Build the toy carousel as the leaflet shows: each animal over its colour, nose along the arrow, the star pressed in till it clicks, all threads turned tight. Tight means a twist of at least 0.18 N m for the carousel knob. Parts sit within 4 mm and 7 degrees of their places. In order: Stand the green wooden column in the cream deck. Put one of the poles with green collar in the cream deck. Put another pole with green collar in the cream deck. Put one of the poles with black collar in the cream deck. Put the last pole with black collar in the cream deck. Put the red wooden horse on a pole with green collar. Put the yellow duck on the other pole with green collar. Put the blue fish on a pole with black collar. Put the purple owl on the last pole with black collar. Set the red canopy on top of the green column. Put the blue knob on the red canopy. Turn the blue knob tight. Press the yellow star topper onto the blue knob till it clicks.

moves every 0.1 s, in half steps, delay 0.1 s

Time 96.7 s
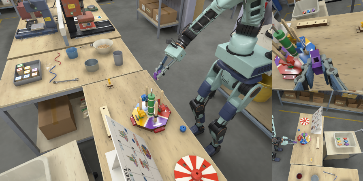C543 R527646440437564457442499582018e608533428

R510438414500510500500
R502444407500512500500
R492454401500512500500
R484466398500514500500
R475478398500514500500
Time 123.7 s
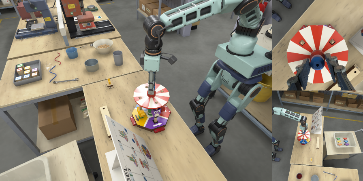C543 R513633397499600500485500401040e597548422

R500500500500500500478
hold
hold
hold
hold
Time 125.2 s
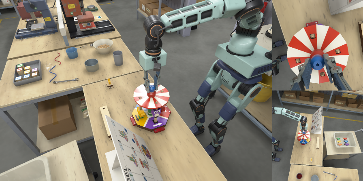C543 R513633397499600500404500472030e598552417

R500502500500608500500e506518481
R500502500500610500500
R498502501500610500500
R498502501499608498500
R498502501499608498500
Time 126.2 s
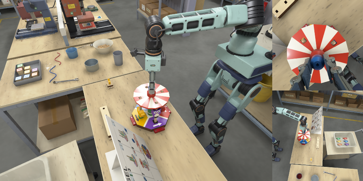C543 R513632397499600500519500598030e601560410

R498502501500608500500
R496502502499608498500
R497502504499608498500
R499502503500610500500
R499502503502610499500e501522488
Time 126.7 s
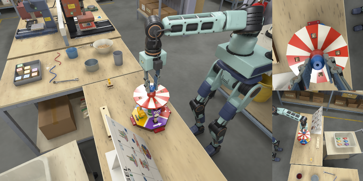C543 R513633397499600500594501535030e601564408

R499502503502610499500
R498502501502608499500
R498502501502608499500
R499502503499610498500
R499502503499600498500
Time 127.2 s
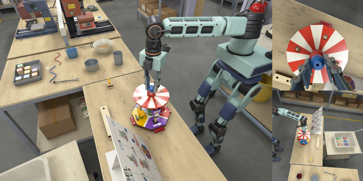C543 R513633397499600501572501431030e601569405

R499502503499566498500
hold
R500502500500504500500
hold
hold
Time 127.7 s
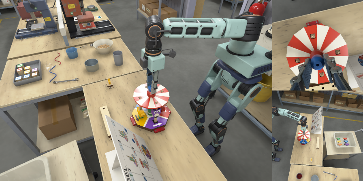C543 R513633397499600500540501408030e601569405

R498502501500498500510
hold
hold
hold
R502500499500494500500
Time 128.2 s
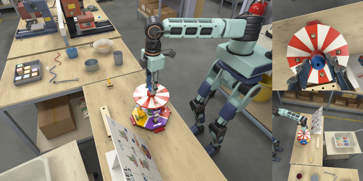C543 R513633397499600500541501409040e601570405

R502500499500456500500
R500500500500416500500
R500498500500398500500
R500498500500394500500
R500500500500394500500
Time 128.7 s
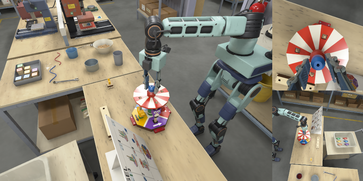C543 R513633397499600500586501449040e601568406

R500500500500392500500e500494504
R500500500501394502500
R500500500501394502500
R500500500500396500500
R498500501500394500500
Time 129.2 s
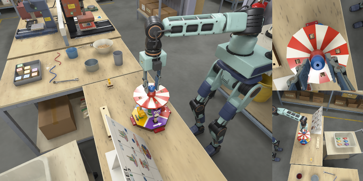C543 R513633397499600501589500545040e601565407

R500500500500394500500
R502498499500394500500
R502500499498394501500
R500500500498396501500
R500500500501394502500
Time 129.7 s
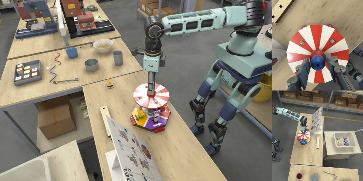C543 R513633397499600500511500599040e600560410

R500498500501394502500
R501500502500392500500
R498500501500392500500
R499500498500394500500
R502500499500394500500e499490507
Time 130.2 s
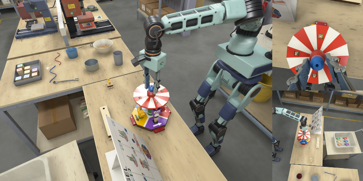C543 R513633397499600501422499563040e600556413

R500498500500392500500
R500498500500394500500
R500500500498396501500
R500500500498396501500
R500500500500392500500
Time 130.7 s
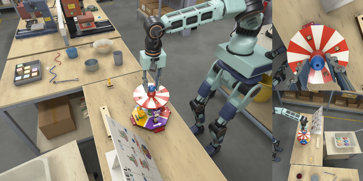C543 R513633397499600500408499460040e598552417

R500500500500392500500
R500500500500394500500
R500500500501402502500
R500500500500440500500
R500498500500478500500
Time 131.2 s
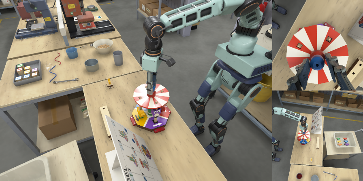C543 R513633397499600501469500405040e597549421

R500500500
R502500499500500500478
hold
hold
hold
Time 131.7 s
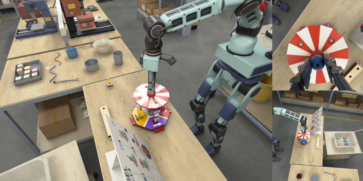C543 R513633397499600501473500404031e597549421

hold
hold
R500500500500508500500
R500500500500546500500
R500500500500588500500
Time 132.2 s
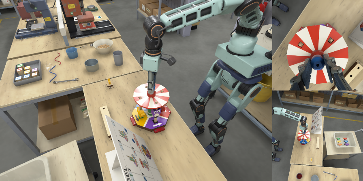C543 R513633397499600501460500409030e597549420

R500502500500606500500
R500502500500608500500
R500502500500608500500
R500502500500608500500
R500502500500610500500
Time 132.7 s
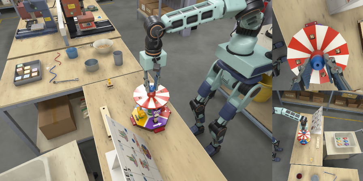C543 R513633397499600500403499475030e599552417

R500502500499608498500
R500502500499610498500
R500502500500608500500
R500502500501610497500
R500502500499610498500
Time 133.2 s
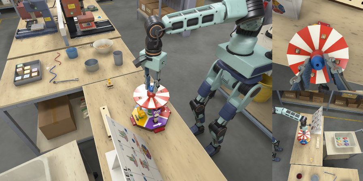C543 R513633397499600500428499569030e600555413

R500502500500610500500e504522485
R500502500500610500500
R500502500499610498500
R500502500499610498500
R500502500500610500500
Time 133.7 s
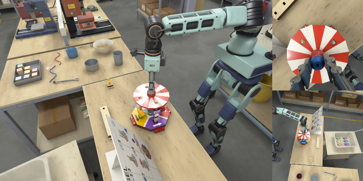C543 R513633397499600500522500598030e600560410

R500502500500608500500
R500502500500610500500
R500502500499610498500
R500502500499610498500
R498502501502610499500
